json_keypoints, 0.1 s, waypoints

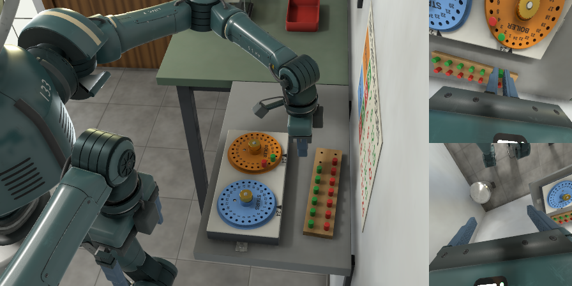R 344 -92 247, 0 0 -100, 0 100 0, 110. L 498 337 74, 7 1 -100, -19 98 0, 11. Base. Camera 653 -405 885, -31 62 -72, 93 36 -9
{"right": {"points": [343.9, -91.9, 366.9, 343.9, -156.9, 246.9, 343.9, -26.9, 246.9]}, "left": {"points": [490.0, 335.7, 193.6, 495.0, 352.1, 73.9, 500.7, 321.8, 73.9]}, "base": [0.0, 0.0, 0.000]}

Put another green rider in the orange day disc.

{"right": {"points": [343.5, -92.2, 367.0, 343.6, -157.2, 247.0, 343.6, -27.2, 247.0]}, "left": {"points": [430.2, 295.0, 214.1, 435.0, 309.1, 94.3, 440.0, 282.7, 94.4]}, "base": [0.4, 0.1, 0.000]}
